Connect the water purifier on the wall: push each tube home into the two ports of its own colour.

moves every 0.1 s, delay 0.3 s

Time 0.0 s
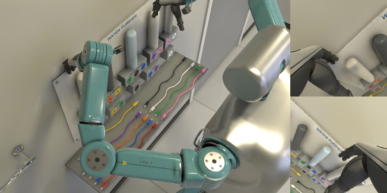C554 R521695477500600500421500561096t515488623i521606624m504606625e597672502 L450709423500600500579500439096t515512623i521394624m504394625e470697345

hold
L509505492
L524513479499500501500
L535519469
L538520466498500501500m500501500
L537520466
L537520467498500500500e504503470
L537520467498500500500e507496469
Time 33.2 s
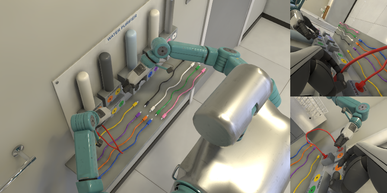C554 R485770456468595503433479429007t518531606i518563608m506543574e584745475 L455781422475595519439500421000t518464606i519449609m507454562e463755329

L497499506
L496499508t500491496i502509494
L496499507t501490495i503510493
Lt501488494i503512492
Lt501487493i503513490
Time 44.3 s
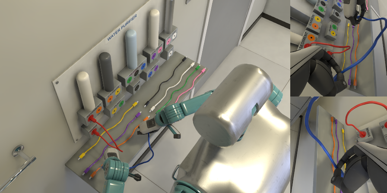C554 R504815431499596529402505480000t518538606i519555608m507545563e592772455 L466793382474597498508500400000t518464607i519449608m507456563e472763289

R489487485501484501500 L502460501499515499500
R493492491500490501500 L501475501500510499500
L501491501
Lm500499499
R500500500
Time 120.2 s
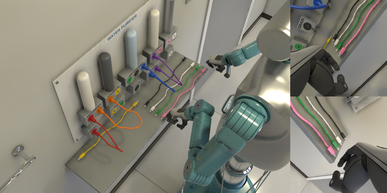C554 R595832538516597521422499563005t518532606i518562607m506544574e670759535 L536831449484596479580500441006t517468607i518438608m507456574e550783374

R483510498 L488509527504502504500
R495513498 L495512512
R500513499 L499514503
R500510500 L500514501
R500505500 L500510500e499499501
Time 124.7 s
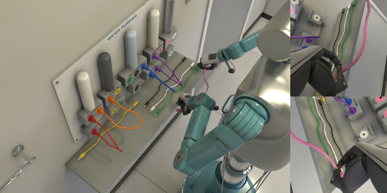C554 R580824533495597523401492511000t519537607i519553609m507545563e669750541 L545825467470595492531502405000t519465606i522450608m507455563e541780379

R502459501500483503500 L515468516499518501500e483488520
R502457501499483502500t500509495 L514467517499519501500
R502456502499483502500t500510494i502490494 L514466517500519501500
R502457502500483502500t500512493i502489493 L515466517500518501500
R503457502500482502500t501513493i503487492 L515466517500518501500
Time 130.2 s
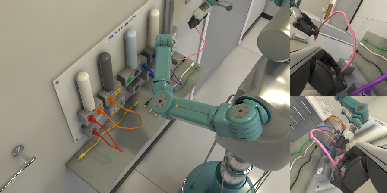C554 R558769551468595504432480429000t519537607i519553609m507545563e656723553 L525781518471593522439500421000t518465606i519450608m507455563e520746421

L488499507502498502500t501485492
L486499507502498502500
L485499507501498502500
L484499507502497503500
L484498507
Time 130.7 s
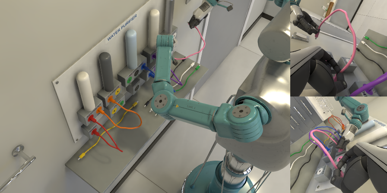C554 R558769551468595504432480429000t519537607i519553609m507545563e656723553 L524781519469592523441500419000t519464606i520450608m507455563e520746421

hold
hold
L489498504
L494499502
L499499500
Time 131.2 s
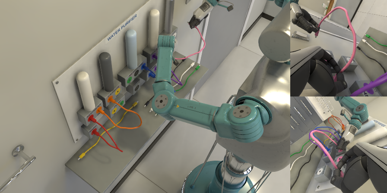C554 R559769551467594504432480429000t519537607i519553609m507545563e656723553 L524781520467592523442500418000t519465606i520450607m507455563e521746421

L503499498
L503500498
L503500498t501486493i503512491
Lt501485492i503513490
Lt501485491i503514489
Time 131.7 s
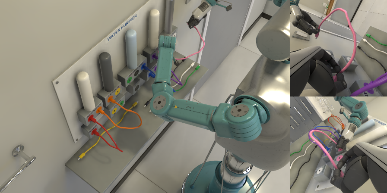C554 R558770551468595504432480429000t519537607i519553609m507545563e656723553 L524781519466591524443500418000t518464606i519450608m507455563e520747419

hold
Lt501486492i503512491m500500501
L502500499t500493496i501503496m500501505
L502500500t500501499i499492499m500501509
L502500500t500505500i499488499m500501506
L504497499i498488500m499500506
L507492497t500505500i499493500m500500502
L508487492500500499500t500502500i500498500m500500504
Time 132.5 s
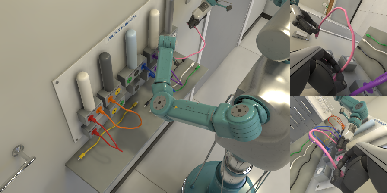C554 R558770551468595504432480429000t519537607i519553609m507545563e656723553 L524781519466591523443500418000t518465606i519445607m507457569e520747419

L508485488501499497500t499500500i500501500m500500502
R495501492502499499500 L504485481502499493500t500499500e489499481
R486503477505497498500 L497486472504498489500
R477505464508496497500 L485488466504498488500
R473505457509496497500 L474493463503499490500
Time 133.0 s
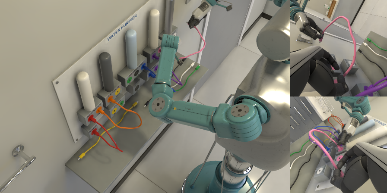C554 R558770551468595504432480429000t519537607i519553609m507545563e656723553 L528776515469592524444503417008t518469606i518437607m506457574e519747417

R472506457509495496500 L467494463503499492500
R474507460509495496500e464492498 L466495463502499493500
R477509469507497497500 L472495470502500495500
R481513484504498499500 L484497483501500497500
R485518497 L494500494
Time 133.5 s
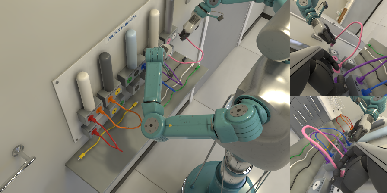C554 R546773532473595515437495422000t519537607i519553609m507545563e644722553 L518771497484594530448518417007t518469606i518437607m506457574e512748398

R487521504
R490516504
R495508501
hold
hold
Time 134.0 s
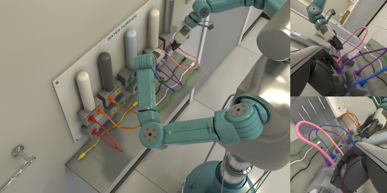C554 R537781527474595520439500421000t519537607i519553609m507545563e632724551 L512770491488594531448521417007t518469606i518437607m506457574e510748389

hold
hold
hold
R500497503
R501495505
R501497507
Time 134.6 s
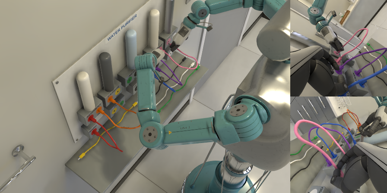C554 R536782527474595520439500421000t519537607i519553609m507545563e630725550 L512770491488594531449521417007t518469606i518437607m506457574e510748389

R500501508
R499502506
R497501503
R495500504
R493499506
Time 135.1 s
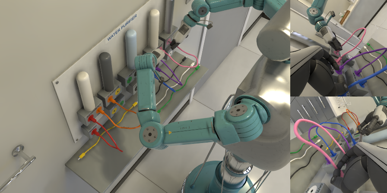C554 R536781530474595520439500421000t519537607i519553609m507545563e631725550 L512770491488594531449521417007t518469606i518437607m506457574e510748389

R494499506
hold
hold
R495500506501502501500
R493500509501503501500
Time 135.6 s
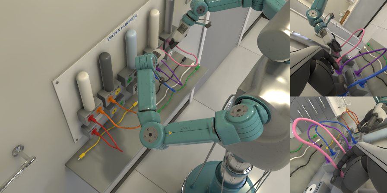C554 R535781531474595519440500420000t519537607i519553608m507545563e630725550 L512770490488594531449521417007t518469606i518437607m506457574e510748389

R491499511501503501500
R490499513502503502500
R489499515502504502500
R490500514
R489499514501503502500i503486491
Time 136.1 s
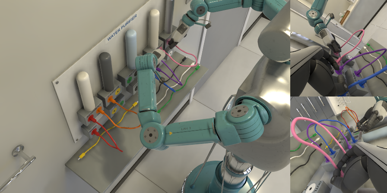C554 R534781532474594521438500422000t519537606i519553608m507545563e629725550 L512769490488594531448521417007t518469606i518437607m506457574e510748389

hold
hold
R490499514 L496502503
hold
R491499512
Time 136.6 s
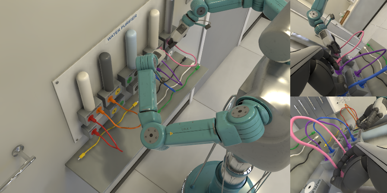C554 R534781532473594522436500423000t519537606i519552608m507545563e629725550 L512769490488594531448521417007t518469606i518437607m506457574e510748389

R495499507
R498500503
R501500499
R502500497e501496501
R502501497e501495501
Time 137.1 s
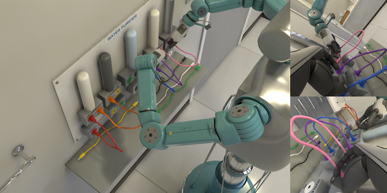C554 R534781532473593523436500423000t519537606i519553608m507545563e630725550 L512770490488594531449521417007t518469606i518437607m506457574e510748389

Re499499500
hold
hold
R501500498 L508499494
Rt500511493i502491493m500500503 L516499488t500497499i500503499m500500499
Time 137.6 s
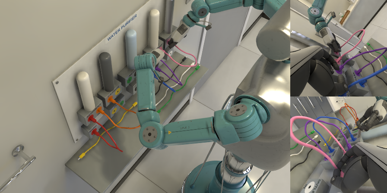C554 R534781532473593523435500424000t519537607i519553608m507545563e631724550 L511770491488594531449521417007t518469606i518437607m506457574e510748389

R501500499t499501497i500502497m500499506 L519499485t500499500i500501500m500500501
Rt499495500i499509499m500499509 L518499485t500496498i501504498m500500499
R502496497t499493500i499509499m500499505 L518499486t500500501i500500501m500500501
R505491494t499497501i499505501 L518498486t500501501
R509488492t500498500i500502501m500500502 L519499486
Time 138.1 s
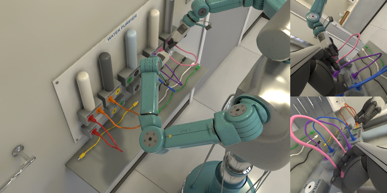C554 R534781532473593523435500424000t518537606i519555608m507544567e631724550 L517770486488594531449521417004t518467606i518439607m506457574e510749385

R513488490 L518499486
R523491483 L518499486
R532496476m500500503 L518499486
R537498471e526495504 L519499486
R538498470e526495503 L519499486
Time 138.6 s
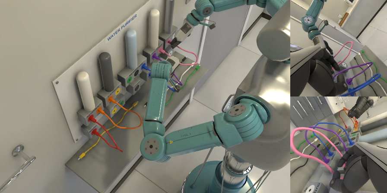C554 R539776528473593523435500424005t517532606i518562608m507543572e634722551 L527769479488594531449521417005t518468606i518439608m506457574e511750379

R538498471e526497502 L518499486
R538499471e525499501 L517499486
R538499471 L518500486
R535499472 L517499487
R522499482 L511500492
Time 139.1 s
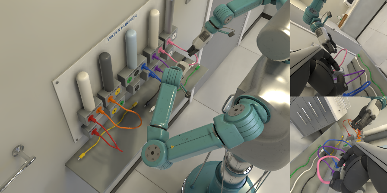C554 R558775513473593524435500424005t517532606i518562608m507543575e648720553 L537768471488594531449521417005t518468607i518439608m506457574e512751373

hold
hold
hold
hold
hold
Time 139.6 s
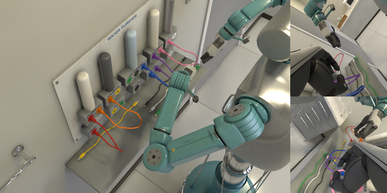C554 R570774504473593523435500424005t517532606i518562608m507543575e656720553 L542768467488594531449521417005t518468607i518439608m506457574e513752369

B500501500
B500507500
B500518500
B500531500
B500542500
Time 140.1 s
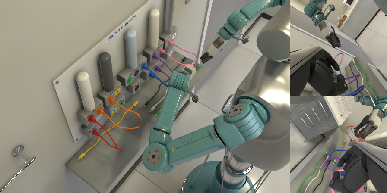C554 R570774504473593523435500424005t517532606i518562608m507543575e656720553 L542768467488594531448520417005t518468607i518439608m506457574e513752369

L498500497 B499551500
B499558500
B500562500
B500562500
B500560500
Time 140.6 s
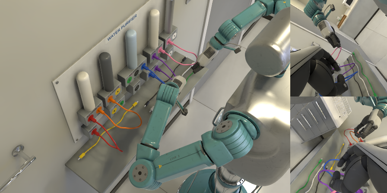C554 R557774487473593523435500424006t517532606i518562608m507543575e645720539 L529768450488594531449520417005t518468607i518439608m506457574e502752355

B500556500
B499549500
B499540501
B500529501
B500516500
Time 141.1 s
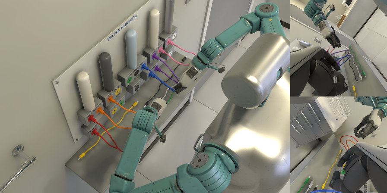C554 R537774460473593523435500424006t517532606i518562608m507543575e624720512 L509768423488594531449521417005t518468607i518439608m506457574e482752328

hold
hold
hold
hold
hold
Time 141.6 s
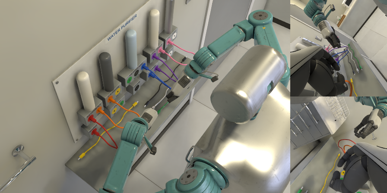C554 R531774452473593523435500424006t517532606i518562608m507543575e616720501 L503768415488594531449521417005t518468607i518439608m506457574e474752317

hold
hold
R497509505499507500500 L494517492501500503500
R493517508499515500500 L487535483501500506500
R491521509499518500500 L484543479501501507500
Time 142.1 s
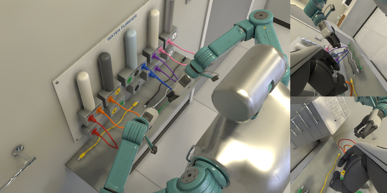C554 R531774452473593523435500424006t517532606i518562608m507543575e616720501 L503768415488594531449521417005t518468607i518439608m506457574e474752317

R491521510499518500500 L483543480502501507500
R492522511499518500500 L484543480502501507500
R492521511499518500500 L484543480502500507500
R492521510499518500500 L484543480501500507500
R492521510499518500500 L484543480501501508500
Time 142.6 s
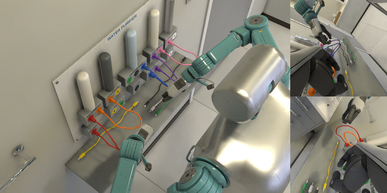C554 R527784457480594528417499444006t517532606i518562608m507543575e614726500 L496786406479592533446517418005t518468607i518439608m506457574e479752303

R492521510498518500500 L483542481502501509500
R492521511498518500500 L482542481502501510500
R492522511499518500500 L481541480502501510500
R492522510500518500500 L481540481503501511500
R491522510499518500500e486515493 L479538486503500511500
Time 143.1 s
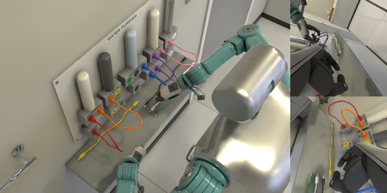C554 R524795462490595530403498474006t517532606i518562608m507543575e610736498 L487809396466587537443512419005t518468607i518439608m506457574e485751292

R490522511499518500500 L477534492502500510500
R488524514499517500500 L473525503502501508500
R487526515499517500500 L467515514501501506500
R485528517499518500500 L463508523501500504500
R483529519499518500500 L462504528501500503500
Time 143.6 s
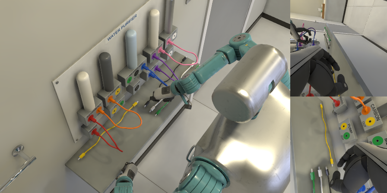C554 R518808469501596529401498510006t517532606i518562608m507543575e601747493 L473829390451576541440504420005t518468607i518439608m506457574e487754292

R481531520499518500500 L461503530500500503500
R480533521499518500500 L461502530500500503500
R479533522499518500500e474513481 L461502530500500503500
R480531521499516500500 L462501528500500503500
R487519513499510501500 L476500518
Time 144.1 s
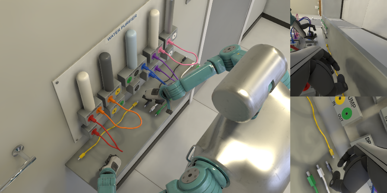C554 R511822477510596525408500539006t517532606i518562608m507543575e594755487 L455832402446573543439502421005t518468607i518439608m506457574e475750308

L491500506
hold
hold
hold
hold
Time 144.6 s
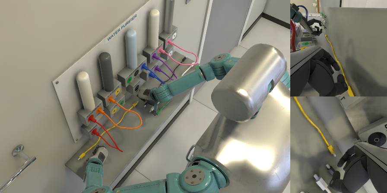C554 R504833484514597521417500556006t517532606i518562608m507543575e584760479 L442832412444571543439500421005t518468607i518439608m506457574e468743327

R500500501
L502500500
R500500502
R500500501
hold
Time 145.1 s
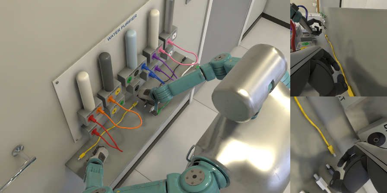C554 R504832484514597521417500556006t517532606i518562608m507543575e584759480 L443832412444571543439500421005t518468607i518439608m506457574e469743327

hold
L489503508
L478505517
L473504522
L474504521
L480505516
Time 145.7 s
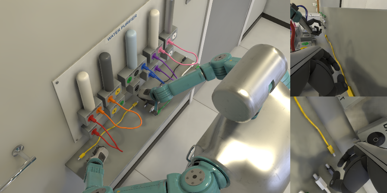C554 R504832484514597521417500556006t517532606i518562608m507543575e584759480 L442833413444571543439500420005t518468607i518439608m506457574e468743330

L487508510
L493510505e512518512
L497510502
L501508497
L506504495
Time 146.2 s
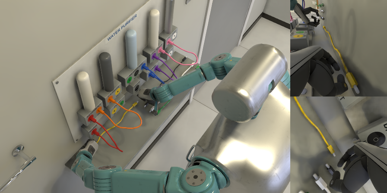C554 R504832484514597521417500556006t517532606i518562608m507543575e584759480 L430835422444571543439500421005t518468607i518439608m506457574e472746349

L513503489
L518502486
L520501484
L521501483t502500500
L522501483
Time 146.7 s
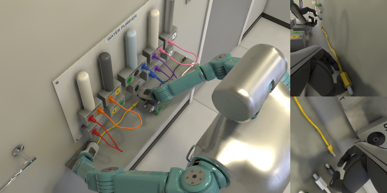C554 R504832485514597521417500556006t517532606i518562608m507543575e584759480 L432838421444571543439500421005t516468606i518439608m506457574e473749346

L521500484t503500500
L518493486
L516486488
L512481490501497499500t500500499
L510483492501494498500t499500500
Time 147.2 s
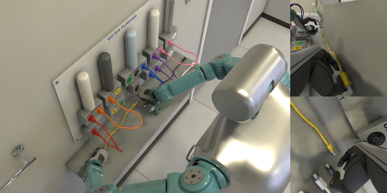C554 R504833484514597521417500556006t517532606i518562608m507543575e584759480 L442838413444571543439500421005t517468606i518439608m506457574e471749330

L506489494501490496500
L503496495502486495500
L501499495502484495500
L500500493502483495500
L500499493502482495500
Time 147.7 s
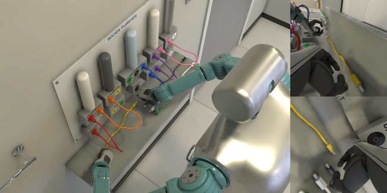C554 R504832484514597521417500556006t517532606i518562608m507543575e584759480 L448831408443572538446502416005t518468606i518439608m506457574e475752314

L500500493501481495500
L499500494501481494500
L500500494502482494500
L501500494502482495500
L501500494502482495500
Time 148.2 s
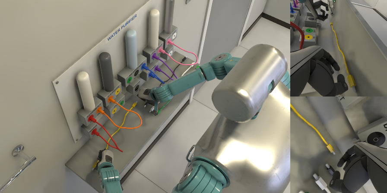C554 R504832484514597521417500556006t517532606i518562608m507543575e584759480 L449831403441578522475508404005t518468606i518439608m506457574e493770307

L501500494501482495500
L502500494501482495500
L502500494501482494500
L502500494502482494500
L501500494502483495500
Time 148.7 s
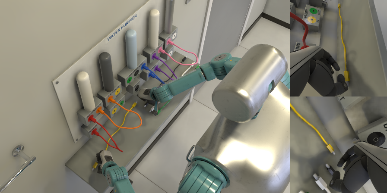C554 R504832484514597521417500556006t517532606i518562608m507543575e584759480 L450831399445583506509512401005t518468606i518439608m506457574e508780310

L502500494501483495500
L502500494501482494500
L502501494501482494500e516506517
L502501494501482494500e509503513
L502500494501482495500e503501509
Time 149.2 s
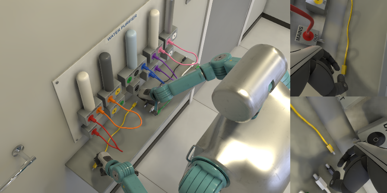C554 R504832484514597521417500556006t517532606i518562608m507543575e584759480 L451832395455589492541512410005t518468606i518439608m506457574e521786317

L501500494501483495500e500501508
L501500494501483494500e498501508
L502500494502482494500e496500507
L502500495502482494500e495499507
L502500494501483494500e494499507
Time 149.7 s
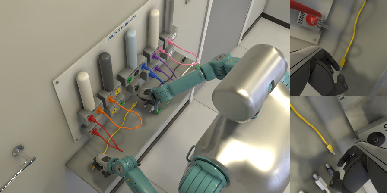C554 R504832484514597521417500556006t517532606i518562608m507543575e584759480 L452832392469593481569508428005t518468606i518439608m506457574e525788324

L502501494501483494500e493499506
L501500496501488496500e495499504
L500500498
hold
hold
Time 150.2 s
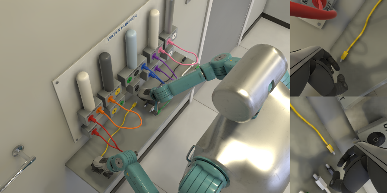C554 R504832484514597521417500556006t517532606i518562608m507543575e584759480 L454833388487596477589501454005t518468606i518439608m506457574e523787327

R480501496502500499500 L492501519499501500500e480495510
R461502492504499497500 L484502537499502500500e462489521
R454504490504498497500 L480504540499503500500e460486525
R450500497503498497500m499500500 L482508532e472488522
R460497502 L488511520e485492514
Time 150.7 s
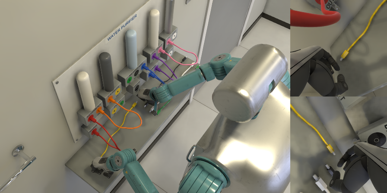C554 R501833483516596523417500556006t517532606i518562608m507543575e578760475 L453832393489597477590500457005t518468606i518439608m506457574e514785332

R475496501i499504503 L496513508e493496506
R496511500498501495500 L499514501e496498500
R501512500 L501511500e496498499
R502511502 L500507501
L498504501500500500500
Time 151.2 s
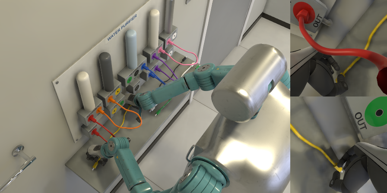C554 R485837481516595528416498554005t517532606i518560607m506543575e564760464 L447838404488596476589500455005t518468606i518439608m506457574e506781339

Ri499503502
Ri499504502
Ri499504503 Li500499500
Ri499505503
hold
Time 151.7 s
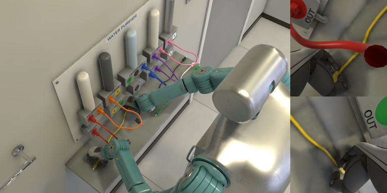C554 R485839481516595528416498554004t517532606i518560606m506543574e563760462 L447840404488596477589500455005t518468606i518439608m506457574e505781339

R502504502i499505503 L500499501
R501502502i499505504 L499497501
R501499502i499506504 L499495501
R501497502 L499493500
R508495503499500500500i499505503 L502493494
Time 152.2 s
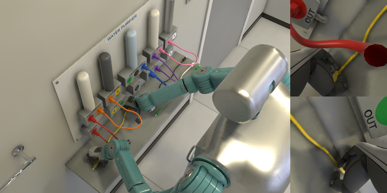C554 R486839481516595528416499554005t517532606i518560606m506543574e564760462 L447840404488596477589500455005t518468606i518438608m506457574e505781339

R522492505498500501500i499504502 L507491480
R537491506496501501500i499501500 L513490467
R546489507495501502500i500498498 L517489459
R548490515496503503500i501496497 L516490464
R535495519e534496525 L512493482
